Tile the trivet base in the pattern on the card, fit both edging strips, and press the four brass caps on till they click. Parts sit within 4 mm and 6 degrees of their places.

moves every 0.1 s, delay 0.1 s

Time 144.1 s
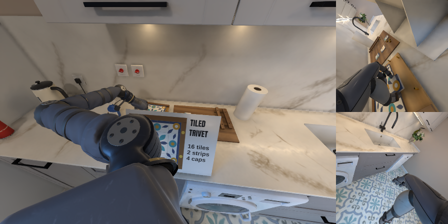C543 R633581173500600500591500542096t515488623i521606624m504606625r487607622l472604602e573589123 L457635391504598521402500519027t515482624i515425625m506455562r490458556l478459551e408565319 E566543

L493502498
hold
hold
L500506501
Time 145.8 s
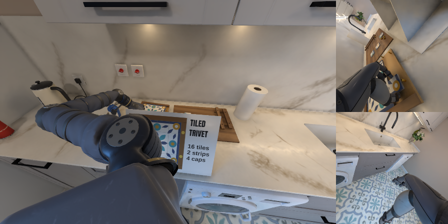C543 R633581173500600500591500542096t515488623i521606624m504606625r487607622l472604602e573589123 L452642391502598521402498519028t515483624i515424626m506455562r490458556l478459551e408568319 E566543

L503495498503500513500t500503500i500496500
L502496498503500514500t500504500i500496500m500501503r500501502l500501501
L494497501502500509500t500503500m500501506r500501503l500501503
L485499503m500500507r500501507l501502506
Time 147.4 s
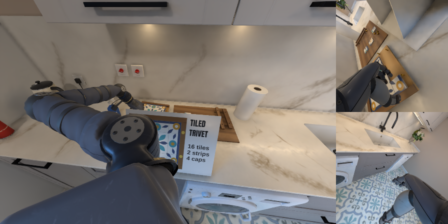C543 R633581173500600500591500542096t515488623i521606624m504606625r487607622l472604602e573589123 L449637391482596523404478519036t515488624i515419626m506456574r490460566l479461560e408557320 E566543

L548495488492498499500
L555500487491498498500
L555500487491499498500
L555500486491499498500
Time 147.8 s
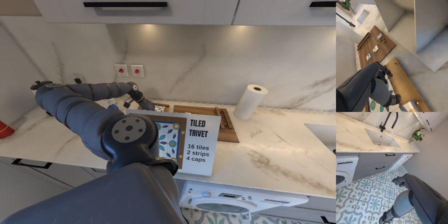C543 R633581173500600500591500542096t515488623i521606624m504606625r487607622l472604602e572589123 L469635386484598512404482519036t515488624i515419626m506456574r490460566l479461560e411554327 E566543

L555500486491498498500
L554500486490498498500
L554500486490498498500
L555500486491499498500
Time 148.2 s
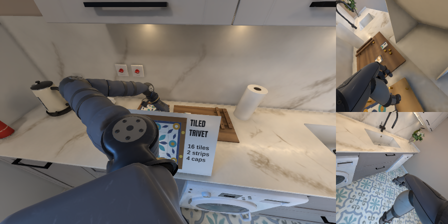C543 R633581173500600500591500542096t515488623i521606624m504606625r487607622l472604602e573589123 L493635380487599497403487519036t515488624i515419626m506456574r490460566l479461560e420554340 E566543

L555500486491499498500
L555500486491498497500
L554500486491498497500
L554500487491498498500
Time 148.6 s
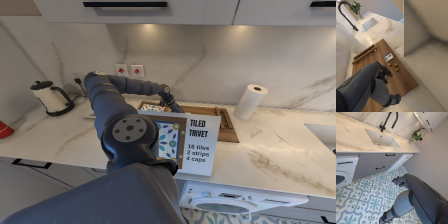C543 R633581173500600500591500542096t515488623i521606624m504606625r487607622l472604602e572589123 L516635373490598484402493518036t515488624i515419626m506456574r490460566l479461560e433555353 E566543

L554500487491498498500
L554503486492498498500
L552506486493499498500
L544511488494499498500
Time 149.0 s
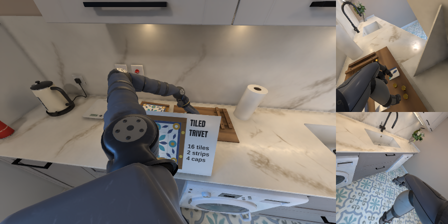C543 R633581173500600500591500542096t515488623i521606624m504606625r487607622l472604602e572589123 L540636367493595471401497517036t515488624i515419626m506456574r490460566l479461560e450556363 E566543

L534514491496499498500
L518510495
hold
hold
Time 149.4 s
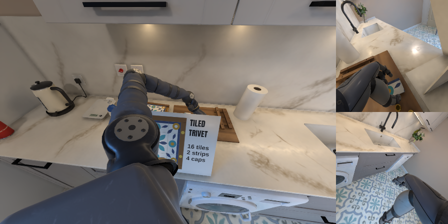C543 R633581173500600500591500542096t515488623i521606624m504606625r487607622l472604602e572589123 L552640364494594466401500516036t515488624i515419626m506456574r490460566l479461560e464558367 E566543

L499499500
L500500500500500500500
hold
L501503500
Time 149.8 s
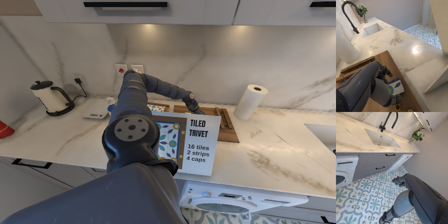C543 R633581173500600500591500542096t515488623i521606624m504606625r487607622l472604602e573589123 L552640364495594466401500516036t515488624i515419626m506456574r490460566l479461560e464558367 E566543

L500508500
L499511500500501500500
L499512500
L500508500
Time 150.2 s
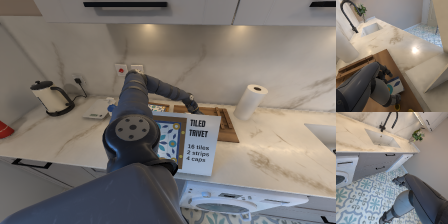C543 R633581173500600500591500542096t515488623i521606624m504606625r487607622l472604602e573589123 L552643364494594466401500517036t515488624i515419626m506456574r490460566l479461560e466559368 E566543

L500504501
Lt500499500
L500501500
hold
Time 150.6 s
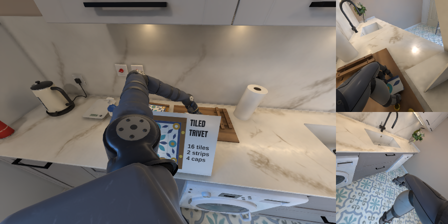C543 R633581174500600500591500542096t515488623i521606624m504606625r487607622l472604602e573589123 L552645364494594466401500517036t515488624i515419626m506456574r490460566l479461560e467560368 E566543

Lt500495500i500505500
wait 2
Lt499496500i500505500
Lt499496500i500506500
hold
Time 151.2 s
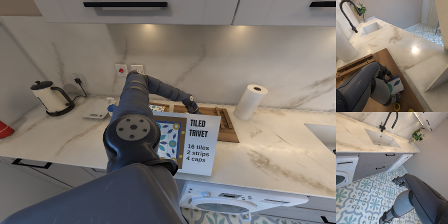C543 R633581174500600500591500542096t515488623i521606624m504606625r487607622l472604602e572589123 L552645364494594466401500517029t516485625i515424626m506456574r490460566l479461560e467560368 E566543

Lt499498499i500503499
Lt500492499i501508499m500500499r500500498l500500498
Lt500487498i501513497m500500497r500500497l500500497
Lt500485498i501515497l501500497
L500494500t500484498m500500497r500500497l501499497
L500481500m500500497r500500497
L491474502500504500500m500500497l500500498
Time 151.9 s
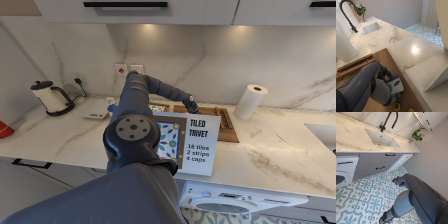C543 R633581173500600500591500542096t515488623i521606624m504606625r487607622l472604602e572589123 L552645364494594466401500517027t516484624i515426625m506456571r490460563l479461557e466559368 E566543

L475477505500513500500m500500497r500500497l500500498
L461485508500521500500
L454493511499525500500t501485497m500500497r500499497l500499498
L450499512499527500500
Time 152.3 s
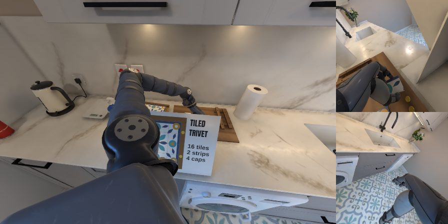C543 R633581174500600500591500542096t515488623i521606624m504606625r487607622l472604602e572589123 L545636366490594468404500529027t515483624i514426625m506456567r490460560l479460554e460557366 E566543

L449500512500527500500m500500497r500499498l500499498
L449500511500527501500
L449500510500528501500
L449500510499528501500m500499499r500499499l500499499
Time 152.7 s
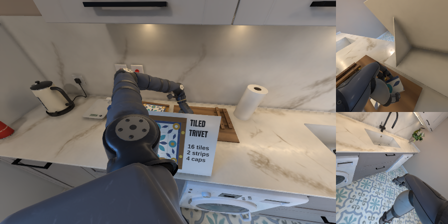C543 R633581173500600500591500542096t515488623i521606624m504606625r487607622l472604602e572589123 L521635371478594475425500566027t515483624i514426625m506456564r490459557l478459552e455557365 E566543

L449500511499528501500
L448500511500527501500
L448500510500527500500
L448500510500528500500e486500494
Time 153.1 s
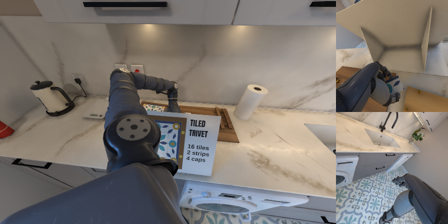C543 R633581173500600500591500542096t515488623i521606624m504606625r487607622l472604602e572589123 L499635376469594485457500590028t515483624i514426625m506455563r490458556l478458551e451556363 E566543

Re500500499 L448500510500528501500e484502492
L448501510500527501500
L449502510500526501500
L451503509500522501500
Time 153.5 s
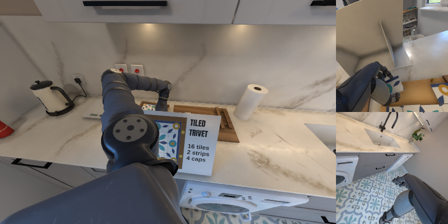C543 R633580173500600500591500542096t515488623i521606624m504606625r487607622l472604602e573589123 L477634380467594499495500600028t515483624i514426625m506455563r490458556l478458551e444556360 E566543

L460504508500516501500
L473504506500510501500
L488503503
hold
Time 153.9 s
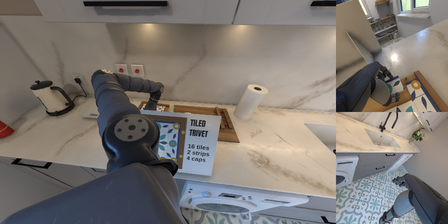C543 R633580173500600500591500542096t515488623i521606624m504606625r487607622l472604602e573589123 L460636384467594507519500598028t515483624i514426625m506455563r490458556l478458551e438554356 E566543

hold
hold
L499506500
L499513500500501500500
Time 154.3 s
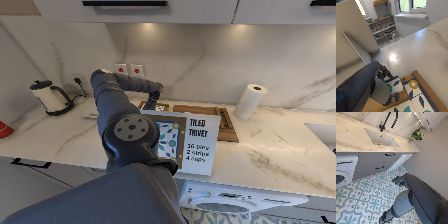C543 R633580173500600500591500542096t515488623i521606624m504606625r487607622l472604602e572589123 L459636384466594507520500598028t515483624i514426625m506455563r490458556l478458551e437554356 E566543

L499514500
L500511500
L498506500
L497502500
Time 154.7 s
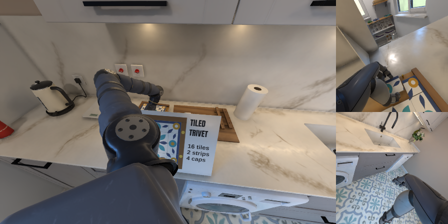C543 R633580173500600500591500542096t515488623i521606624m504606625r487607622l472604602e572589123 L459641384466594507521500598028t515483624i514426625m506455563r490458556l478458551e440555357 E566543

hold
L499500500
hold
hold
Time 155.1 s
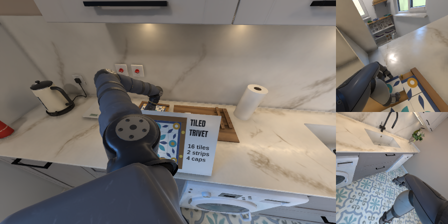C543 R633580173500600500591500542096t515488623i521606624m504606625r487607622l472604602e573589123 L458642384466594507521500598028t515483624i514426625m506455563r490458556l478458551e440555357 E566543

L500499500501500499500t501488498i502511498r500499500
L500498499503500499500t500496500i500504500
L500497498506500499500t500501500i500499500r500501500e487500493
L500496498509500498500t500502500i500498500r500501500
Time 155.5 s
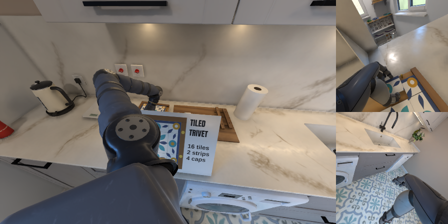C543 R633580173500600500591500542096t515488623i521606624m504606625r487607622l472604602e572589123 L458642384467594509521498598028t515484624i515426625m506455563r490457556l478458551e439554357 E566543

L501495498511500497500t500503500i500497500
L501495499511500498500t500504500i500495500m500500502r500500501l500501501
L502498507507500499500t500502500m500501506r500502503
L503500515r500501506l501502505
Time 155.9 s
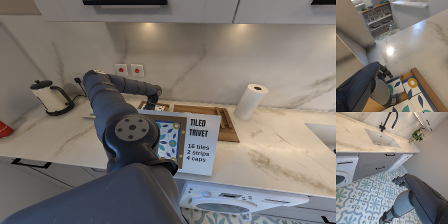C543 R633580173500600500591500542096t515488623i521606624m504606625r487607622l472604602e573588123 L458639384470593523521483596033t515487624i514422625m506455563r490458556l478458551e432553352 E566543

L504501516m500500506l501501504
L503501513i501499500m500500505r500501503
L501500507r500500502l500500502
Lr500500502
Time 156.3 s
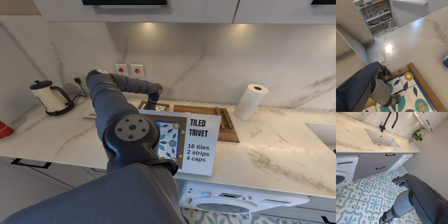C543 R633580173500600500591500542096t515488623i521606624m504606625r487607622l472604602e573588122 L459640390470592525521481596035t515488624i515419625m506456571r490460562l479460555e435554354 E566543

Ll500500502
hold
L500500500r500500501l500500502
L500498499m500500501r500500502
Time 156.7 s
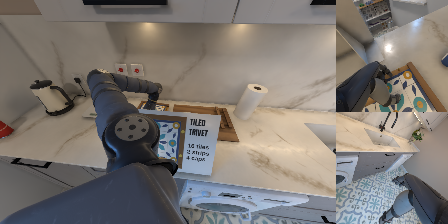C543 R633580174500600500591500542096t515488623i521606624m504606625r487607622l472604602e573588123 L460639391470592525521481596035t515488624i515418625m506456573r490460564l478460557e435554355 E566543

L501494498500499500500
L506488498499495499500m500500501
L515484499498491498500l501501501
L528488499498483496500
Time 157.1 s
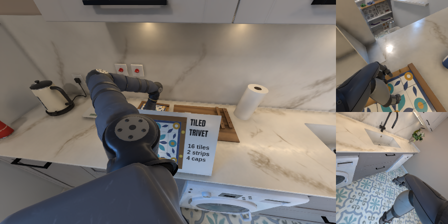C543 R633580173500600500591500542096t515488623i521606624m504606625r487607622l472604602e573588123 L461637390470592523518481597035t515488624i515418625m506456574r490460566l478460559e435553354 E566543

L539495499497476495500
L543499499497473494500
L543500498498472494500
L542500498499472493500
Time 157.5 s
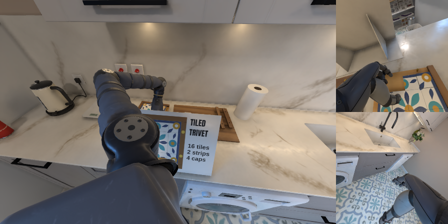C543 R633580173500600500591500542096t515488623i521606624m504606625r487607622l472604602e573588123 L475634389471595510486485598035t515488624i515418625m506456574r491460566l479461560e440555358 E566543

L542500497499473492500
L542500497500473492500
L543500497501472493500
L542500497502472493500
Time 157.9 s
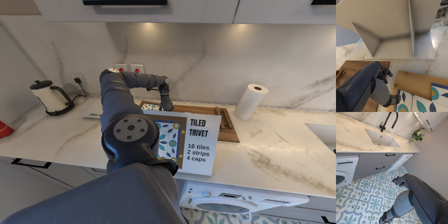C543 R633580173500600500591500542096t515488623i521606624m504606625r487607622l472604602e573588123 L494634388479598499447490584035t515488624i515418625m506456574r491460566l479461560e444555360 E566543

L542500496502472493500
L542500496503472493500
L542500496504472493500
L543503495505472493500
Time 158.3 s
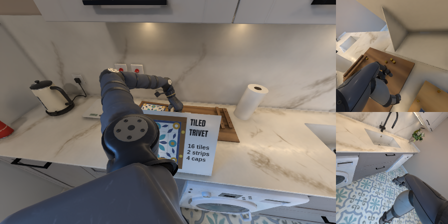C543 R633580173500600500591500542096t515488623i521606624m504606625r487607622l472604602e573588123 L512634386489599495417494556035t515488624i515418625m506456574r491460566l479461560e444555360 E566543

L544506495505474494500
L540511496504479495500
L533513496503484496500
L518510497502491498500
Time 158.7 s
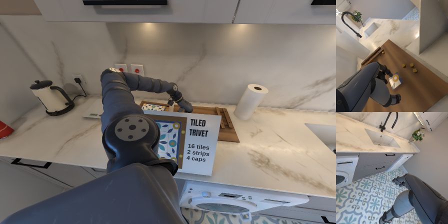C543 R633580174500600500591500542096t515488623i521606624m504606625r487607622l472604602e573588123 L529635385497600497403498525035t515488624i515418625m506456574r491460566l479461560e446555361 E566543

L506504499
hold
hold
hold
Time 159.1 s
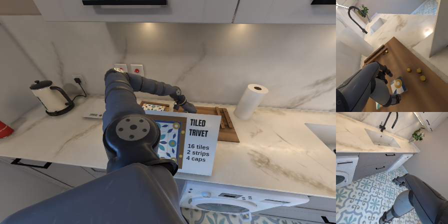C543 R633580173500600500591500542096t515488623i521606624m504606625r487607622l472604602e573588123 L536639384500600499401500514035t515488624i515418625m506456574r491460566l479461560e448555362 E566543

hold
L500506500
L499511500
L499512500
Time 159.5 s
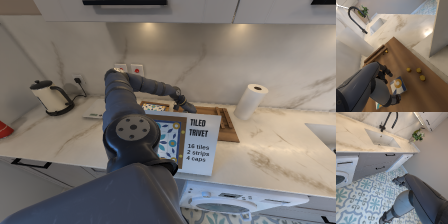C543 R633580173500600500591500542096t515488623i521606624m504606625r487607622l472604602e573588123 L535640384500600499401500514035t515488624i515418625m506456574r491460566l479461560e448555362 E566543

L500510500
L500506501
L500502500
hold
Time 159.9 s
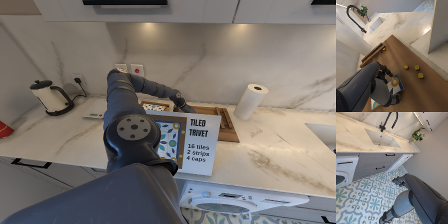C543 R633580173500600500591500542096t515488623i521606624m504606625r487607622l472604602e573588123 L535644385500600499401500514035t515488624i515418625m506456574r491460566l479461560e450556362 E566543

hold
Lt500496500i500504500
Lt500495500i500505500
Li500505500
Lt500496500i500505500
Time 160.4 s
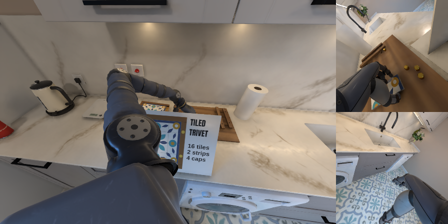C543 R633580173500600500591500542096t515488623i521606624m504606625r487607622l472604602e573588123 L535644384500600500401500514033t515486624i515420625m506456574r491460566l479461560e450556363 E566543

Lt500496500i500505500
Lt500498500i500502500
Lt501493499i501508499m500500498r500500498l500499498
Lt501487498i501513498m500500497r500500497l500500497
L500498500t501486498i502514498m500500497
L500487500t501485497i502515497m500500497r500500497l501500497
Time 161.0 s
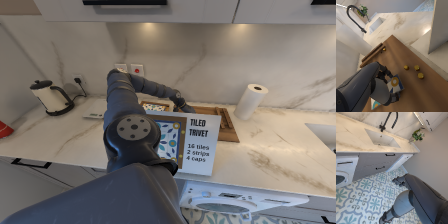C543 R633580173500600500591500542096t515488623i521606624m504606625r487607622l472604602e573588123 L535644384500600499401500514027t515482624i515424625m506456572r491460564l479461557e450556363 E566543

L498476500m500500497r499500497
L482475501i501515497m500500497l501499498
L464481500501501500500m500500497r500500497l500500498
L451490500500502500500
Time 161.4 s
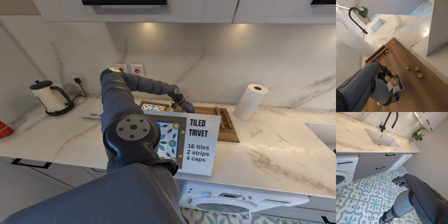C543 R633580173500600500591500542096t515488623i521606624m504606625r487607622l472604602e572588123 L530635385500600500401500514027t515482624i516424625m506456568r490460561l479460555e444555360 E566543

L447496500m500500497r500499497l500500498
L446500500499502500500e465498474
L446501500500502500500m500500497r500499498l500499498
L447501500500502500500
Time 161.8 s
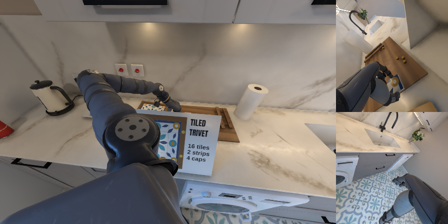C543 R633580173500600500591500542096t515488623i521606624m504606625r487607622l472604602e573588123 L511634384500600500401500516027t515482624i515424625m506456565r490459558l479460553e430552350 E566543

L448502500
L454504500500501500500m500499499r499499499l500499499
L464505500
L481504501499501501500
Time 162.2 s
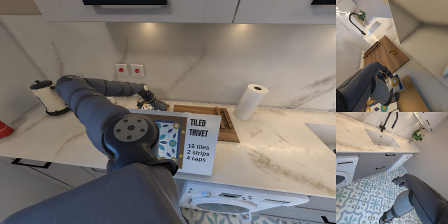C543 R633580174500600500591500542096t515488623i521606624m504606625r487607622l472604602e573588123 L487635384501600501402500518027t515482624i515424625m506455563r490458557l478459551e419552339 E566543

L494502501499501501500
hold
hold
L499506500
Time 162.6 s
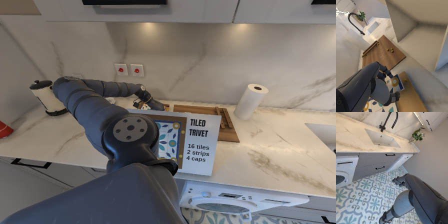C543 R633580173500600500591500542096t515488623i521606624m504606625r487607622l472604602e573588122 L484636384500600500402500519027t515482624i515424625m506455562r490458556l478459551e417553337 E566543

L498513500
L499514501500499500500
L500511501
L501506502
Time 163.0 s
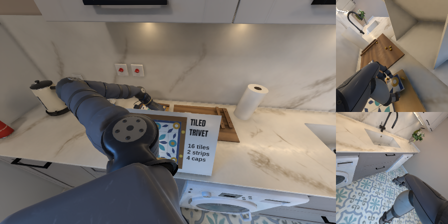C543 R633580173500600500591500542096t515488623i521606624m504606625r487607622l472604602e573588123 L484640384500600500402500519027t515482624i515424625m506455562r490458556l478459551e418554338 E566543

L501502502
hold
L500500500
hold
hold
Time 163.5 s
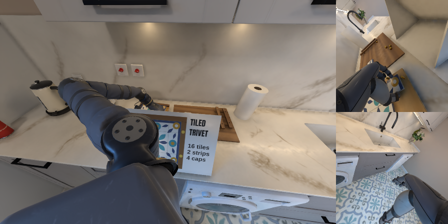C543 R633580173500600500591500542096t515488623i521606624m504606625r487607622l472604602e573588123 L484642385500600500402500518027t515482624i515424625m506455562r490458556l478459551e419555339 E566543

Lt500492499i500507499
Lt501500500i500501500
Lt500502500i500499500
Lt500503500i500498500
Lt500503500i501496500
Li500497500
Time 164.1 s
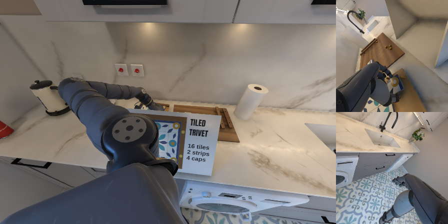C543 R633580173500600500591500542096t515488623i521606624m504606625r487607622l472604602e573588123 L484642385500600500402500519031t515485624i515422625m506455562r490458556l478459551e419555339 E566543

Lt500502500m500501503r500501502l500501501
Lm500501506r500501504l500501503
Li500499500m500500507l501502506
L500498500m500500506r500501506
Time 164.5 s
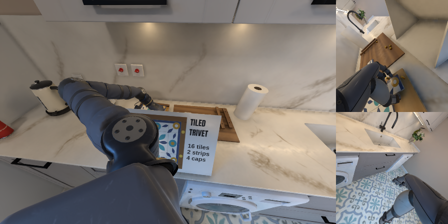C543 R633580173500600500591500542096t515488623i521606624m504606625r487607622l472604602e573588123 L484641385500600500402500519034t515487624i515420625m506456564r490459557l478459551e419555339 E566543

L500491501500501500500m500500505
L501481501501502500500m500501504r500500504l500500503
L508479503501507500500r500500502l500500502
L520485506502516499500r500500502
